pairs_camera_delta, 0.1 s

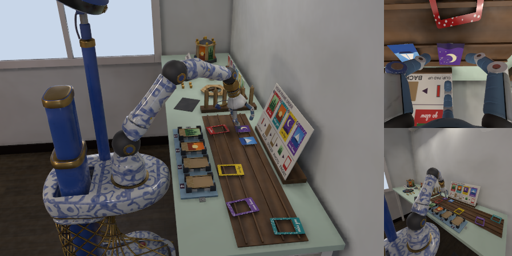R 243 -36 1655, 31 80 51, 40 -60 70, 76, tips 0 -46 146, 40 23 146, -40 23 147. Base. Camera 895, 0 -85 -52

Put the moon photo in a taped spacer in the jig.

position x=+9 y=+5 z=+10 rotation rx=+0.2 ry=+0.6 rz=-0.9 grip=+1 thumb thumb_x=+0 thumb_y=+0 thumb_z=+0 index index_x=+0 index_y=+0 index_z=+0 middle middle_x=+0 middle_y=+0 middle_z=+0 | base forward=+0 left=+0 turn_left=+0.0
